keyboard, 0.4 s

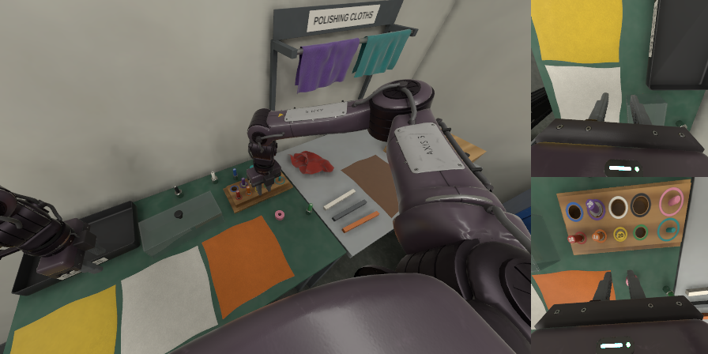R -4 556 418, 0 100 0, 88 0 48, 28. L -438 502 149, 0 100 0, -39 0 92, 39. Base. Camera 673, 0 75 66, 100 0 0

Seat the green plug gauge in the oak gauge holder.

R> d77 s14 z4
